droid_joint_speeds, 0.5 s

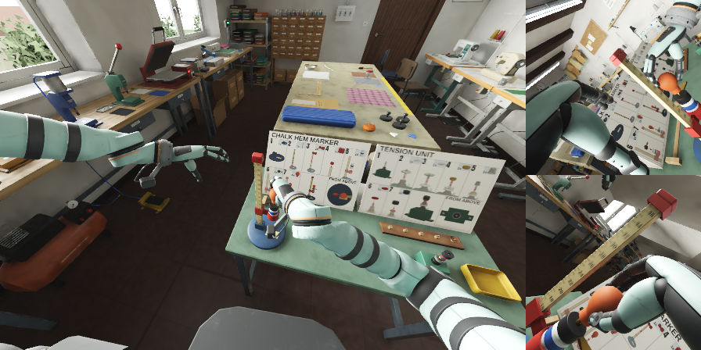R joints 41 23 -51 123 26 -92 77, 445 26 250, 45 18 -88, 79 38 48, 36, tips 15 15 105, 16 65 105, 4 65 106. L joints -51 137 34 111 -128 -30 -117, 450 213 327, 24 -38 -89, -47 76 -45, 81, tips 13 10 103, 18 -89 104, 3 -89 105. Torso joints 332. Base. Camera 99 14 667, 71 11 -70, 14 -99 -1

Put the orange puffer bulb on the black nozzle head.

[0.00, 0.02, -0.04, -0.02, -0.03, 0.04, 0.03, 0.73, 0.000, 0.000, 0.000, 0.000, 0.000, 0.000, 0.000, 0.000, 0.000, 0.01, 0.00, 0.00, 0.00, 0.00, 0.00, 0.00, 0.00, 0.000, 0.000, 0.000, 0.000, 0.000, 0.000, 0.000, 0.000, 0.000, -0.001, 0.000, 0.000, 0.000]
